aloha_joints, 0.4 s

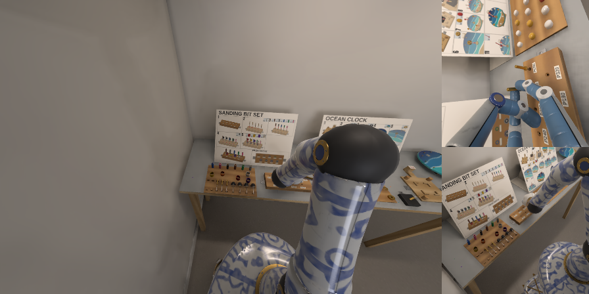R joints -16 24 -2 136 -121 42 -16, 540 -32 930, 69 -43 -58, -45 36 -81, 15, tips 0 27 99, 9 3 148, -8 4 148. Torso joints 516. Base. Camera 15 180 1541, 64 25 -72, 36 -93 0
[-0.275, 0.425, -0.036, 2.374, -2.107, 0.731, -0.282, 0.10, 0.000, 0.027, 0.099, 0.009, 0.003, 0.148, -0.008, 0.004, 0.148, 0.516, 0.000, 0.000, 0.000]

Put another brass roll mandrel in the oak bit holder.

[-0.271, 0.459, -0.030, 2.373, -2.135, 0.749, -0.242, 0.00, 0.000, 0.027, 0.099, 0.001, 0.002, 0.144, 0.000, 0.002, 0.144, 0.516, 0.000, 0.000, 0.000]
